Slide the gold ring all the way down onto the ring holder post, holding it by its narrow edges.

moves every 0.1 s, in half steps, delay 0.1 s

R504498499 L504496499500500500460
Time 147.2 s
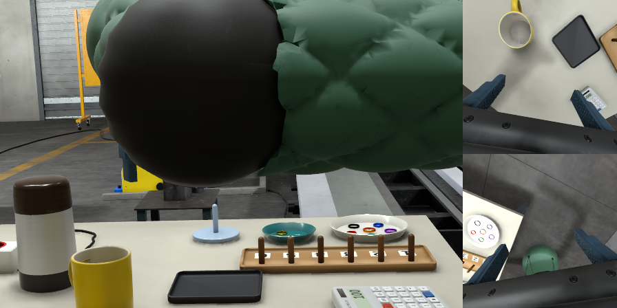C510 R611539615500600500584500554110e734498586 L480544478500600500584500554110e497506354

L507498507500500500460
L511502521500498500460
L520506540500496500460
L527510559500496500460
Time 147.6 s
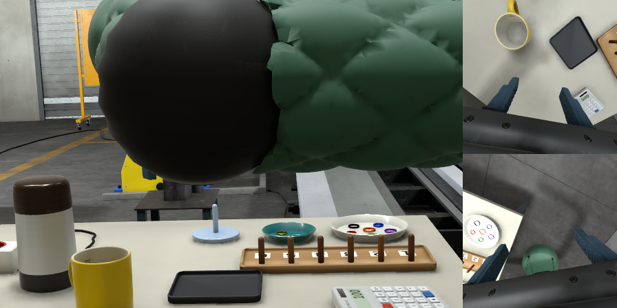C510 R611539615500600500584500554110e734499586 L481545482500600500584500555058e496506356

L533514574500496500480
L539516587
L542518593500498502500e489500605
L542520595500496502500e493500606
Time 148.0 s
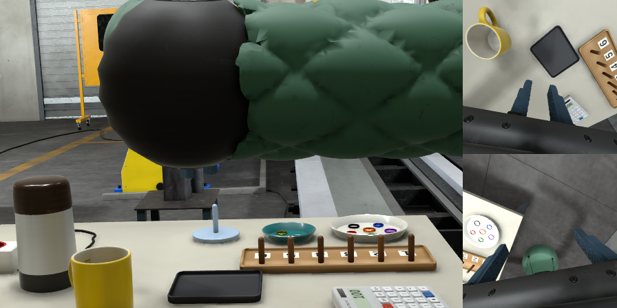C510 R611540615500600500584500554110e734498586 L489550502500600499582500557028e493506375

L542520595502496500500e497502606
R504498497 L542522593502496500500e501506605
L542520595500496502500
L542524593500496502500
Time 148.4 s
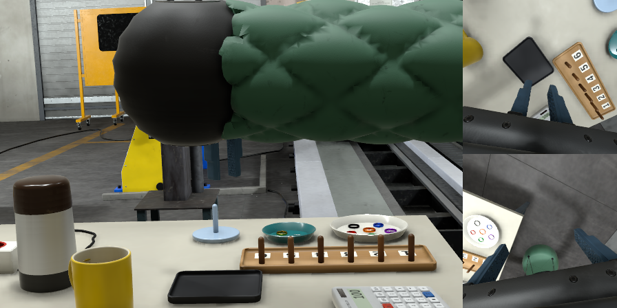C510 R611539615500600500584500554110e734498586 L497554520500600500580500560028e493506390

L542526595502496500500
L542526593502496500500
L542528593500496500500e522512610
Re484506500 L542530591500496502500e524510612
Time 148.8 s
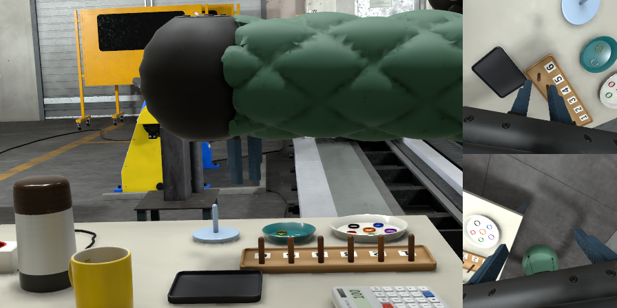C510 R611539615500600500584500554110e734498586 L505561541500600499578500562028e495508411

L542532593502496502500e530520611
L539538589502496500500e534530606
L537538590502496500500e540524605
L536548584500496502500e543528603
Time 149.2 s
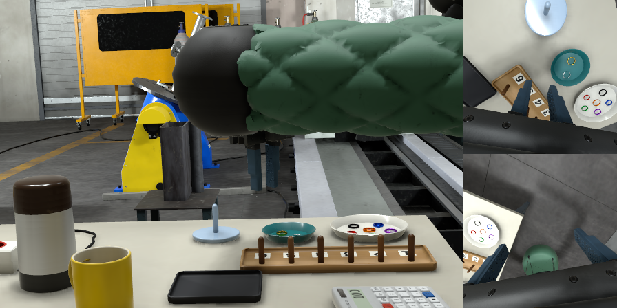C510 R611539615500600500584500554110e734498586 L514569561501600500576500564028e501510432

L533550574500496502500
L526550557502496500500
L518546538502496500500
L509538519
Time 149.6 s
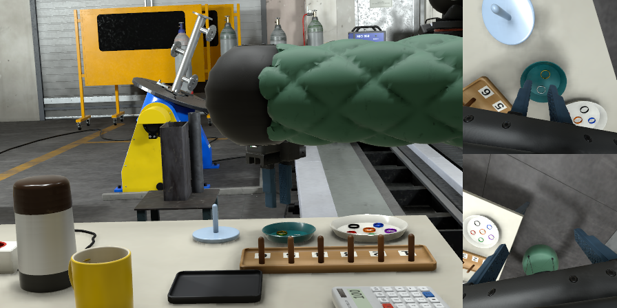C510 R611539615500600500584500554110e734499586 L520581577501600499574500567028e508515448

L505526507
L502516502
L500506500500498500500
hold
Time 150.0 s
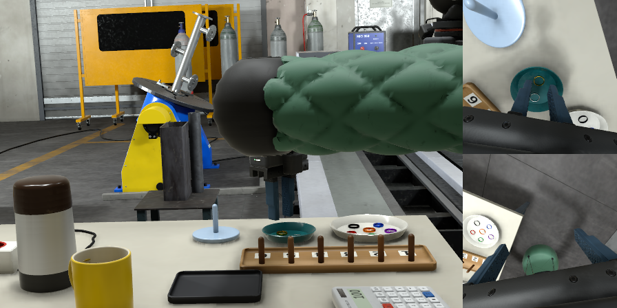C510 R611539615500600500584500554110e734499586 L521587579500600500574500567028e510519452

L502496498
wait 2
R502496498
hold
L501494496
L501494494
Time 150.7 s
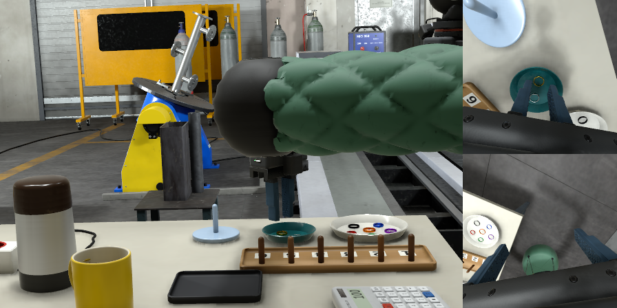C510 R611539615500600500584500554110e734499586 L521587579500600499573500568028e510519452

hold
hold
hold
L502510498
L503522495
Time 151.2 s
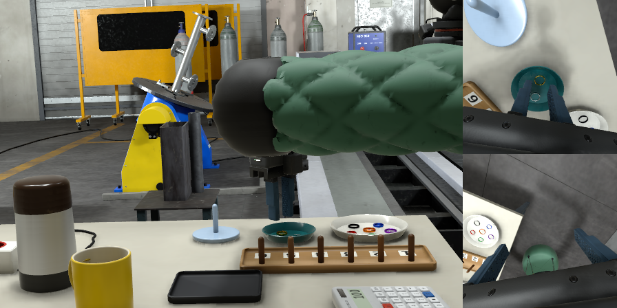C510 R611539615500600500584500554110e734499586 L521586578500600499573500568028e510519452

L503528495
L501528496
L500520498
L500510498
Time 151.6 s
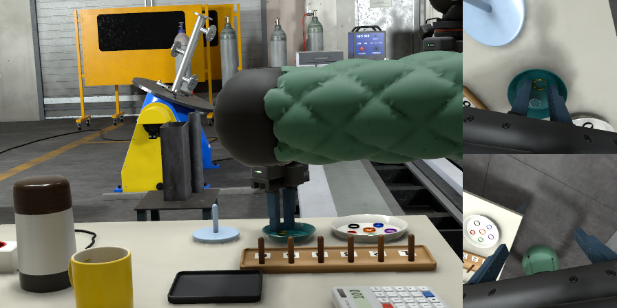C510 R611539615500600500584500554110e734499586 L521592578500600499573500568028e510522451

hold
L502498498
hold
hold
L500496498502500500487
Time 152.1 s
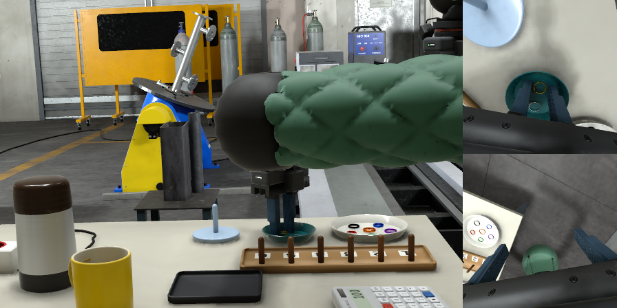C510 R611539615500600500584500554110e734499586 L521594578500600499573500568028e511523452

hold
hold
hold
L502496498
L502488498
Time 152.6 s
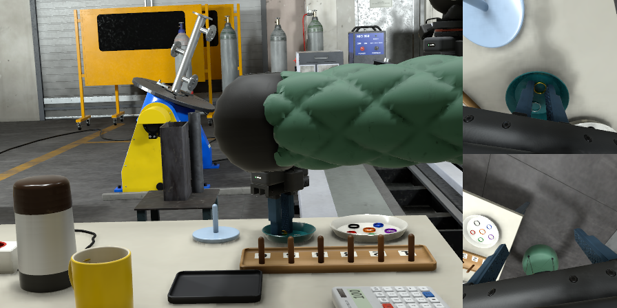C510 R611539615500600500584500554110e734499586 L521594578501600500573500568020e510523451

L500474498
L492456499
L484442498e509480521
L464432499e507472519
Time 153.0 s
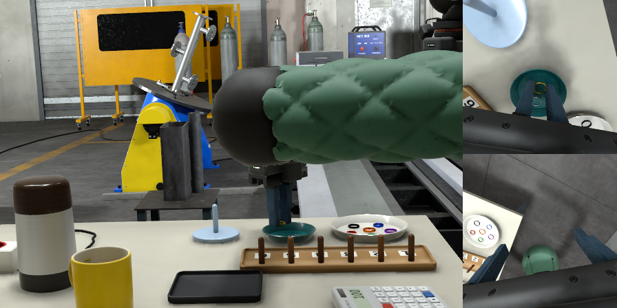C510 R611539615500600500584500554110e734499586 L520588578501600500573500568020e510522451

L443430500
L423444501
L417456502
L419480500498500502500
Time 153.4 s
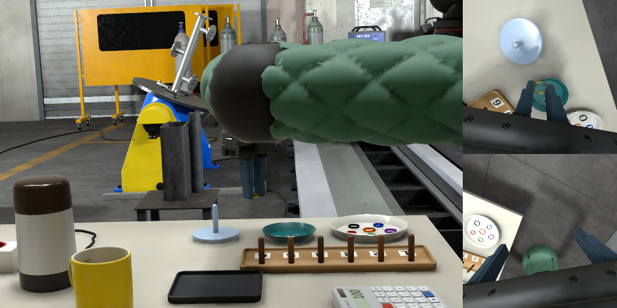C510 R611539615500600500584500554110e734500586 L504574579501600500573499568020e510514451

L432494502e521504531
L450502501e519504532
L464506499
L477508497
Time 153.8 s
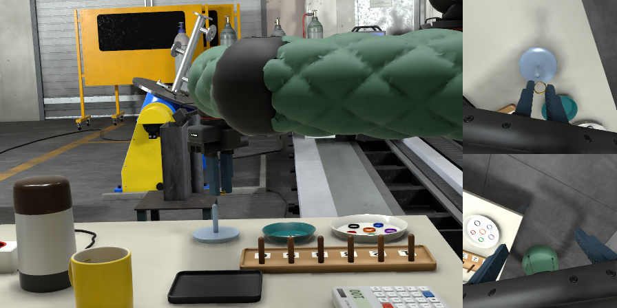C510 R611540615500600500584500554110e734499586 L492574579500600499573500568020e511513452

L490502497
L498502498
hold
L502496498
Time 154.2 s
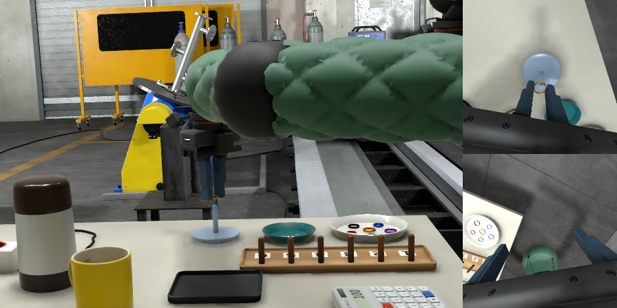C510 R611539615500600500584500554110e734500586 L490576579500600499573500568020e511514453

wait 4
L504498499
hold
hold
hold
Re482500503 L502502500507500505500e506504511
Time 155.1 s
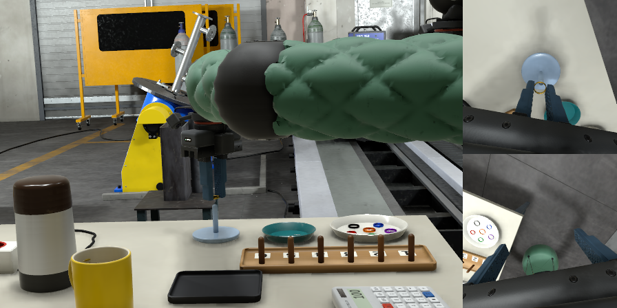C510 R611539615500600500584500554110e734500586 L490576579500600499573501568020e511514453

L502510500512500510500
L502520498511500508500
R502500498 L502532500507500505500
L500536502505500503500
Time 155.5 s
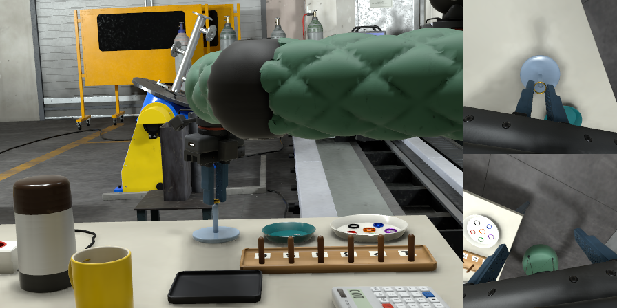C510 R611539614500600500584500554110e734499586 L490579579495600505573500568020e509515449

L502544500
L502542498
L502530498
L501520496
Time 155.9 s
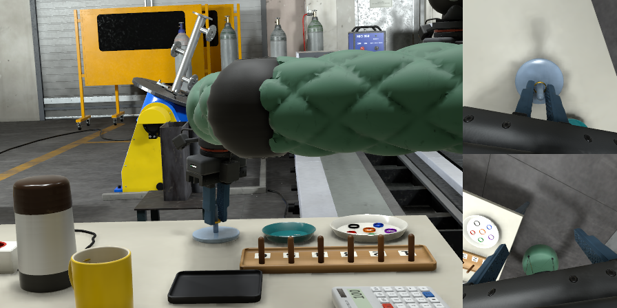C510 R611540615500600500584500554110e734499586 L490589580493600507573500568020e509520449

L501510496
R502496498 L502500498
hold
hold
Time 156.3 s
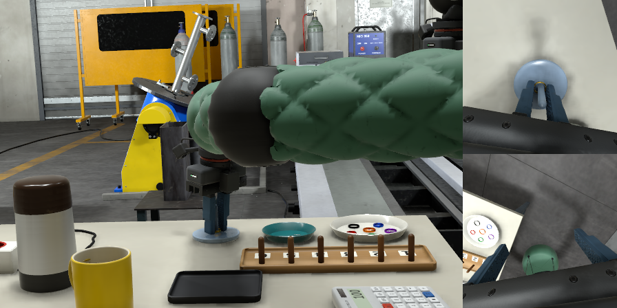C510 R611539615500600500584500554110e734499586 L490592580493599507573500568020e509521449

L502498500500500500510
hold
L502496498
hold
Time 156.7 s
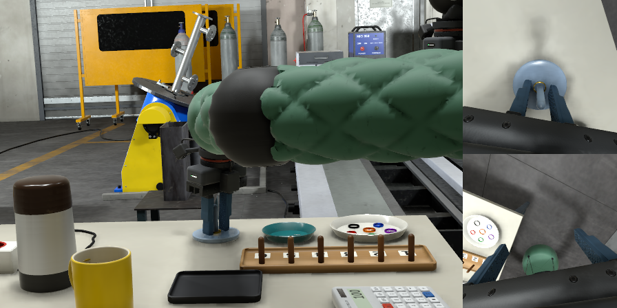C510 R611539615500600500584500554110e734499586 L490592580493600507573500568030e509522449

L502486498e513500522
L502468498e512490525
L502442498
L502424498
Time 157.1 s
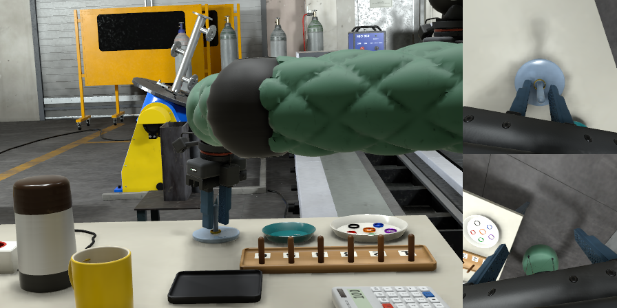C510 R611540615500600500584500554110e734499586 L490586580493599507573500568030e509518449

L505410493
Re480506501 L512410484e503468508
L515424478e501472504
L519446475e500484502
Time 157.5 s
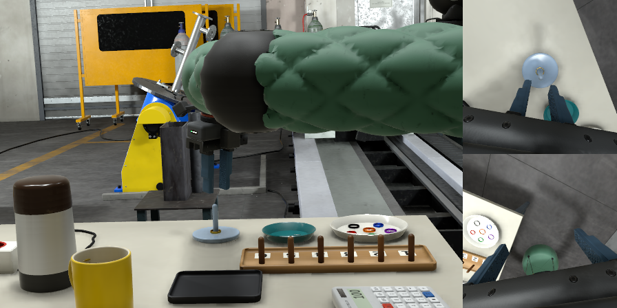C510 R611539615500600500584500554110e734498586 L492568577493599507573500568030e507510445

L515470480
L506488489
hold
hold
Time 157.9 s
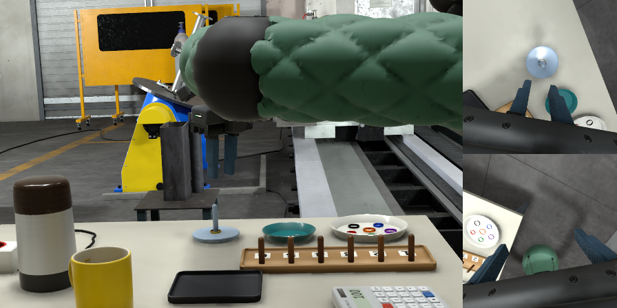C510 R611539615500600500584500554110e734499586 L494564575493599508573500568030e506508443

hold
hold
hold
hold
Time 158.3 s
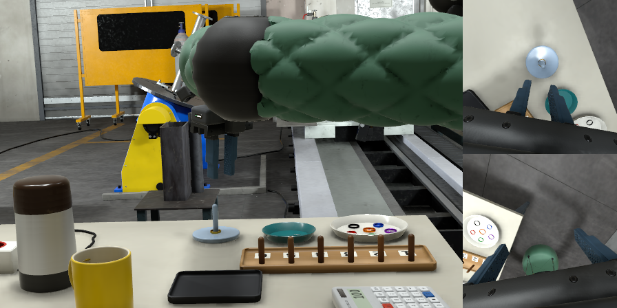C510 R611539615500600500584500554110e734498586 L494565575493600507573500568030e506508443

hold
hold
hold
hold
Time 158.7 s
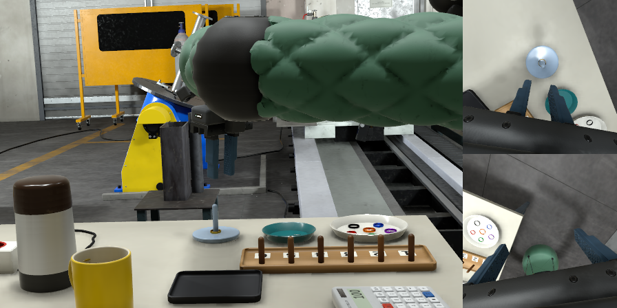C510 R611539615500600500584500554110e734498586 L494565575493600507573500568030e506508443

done
